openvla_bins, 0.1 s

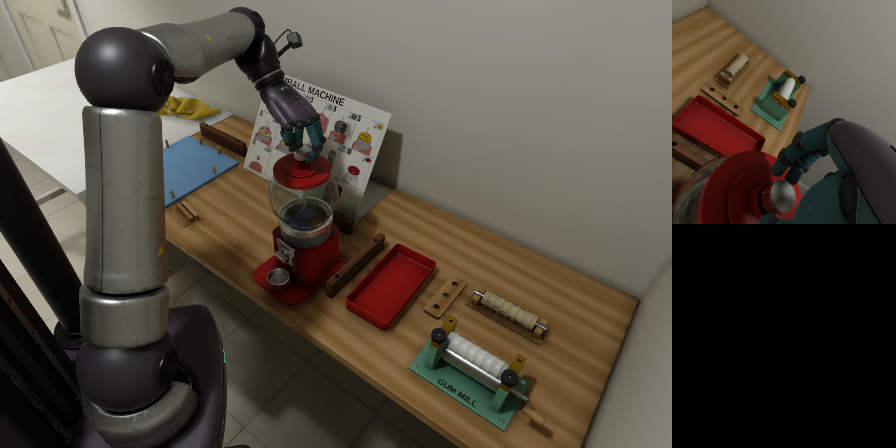R -67 -146 905, 0 74 67, 77 43 -47, 34, tips 14 23 124, 24 71 126, 6 72 125, -10 42 58, -22 41 52. Base. Camera 823, 0 -74 -67

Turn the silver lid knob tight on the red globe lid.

128 128 128 129 99 102 93 128 128 128 128 128 128 128 128 128 128 129 130 128 129 130 128 128 128
